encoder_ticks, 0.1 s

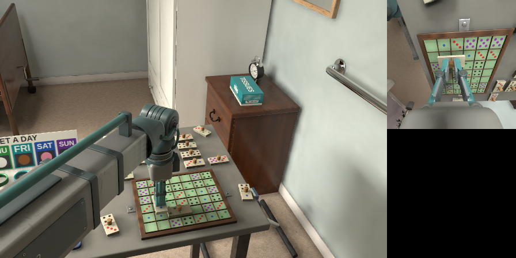R joints 67 85 57 75 0 -85 -128, 276 -546 858, 0 0 -100, 87 -49 0, 11. Torso joints 645. Base. Camera -230 -140 1485, 59 -60 -54, -69 -72 4
2816,3017,57,75,2048,1078,592,11,645,0,0,2048

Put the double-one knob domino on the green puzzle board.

2815,3016,57,76,2046,1079,590,7,645,0,0,2048
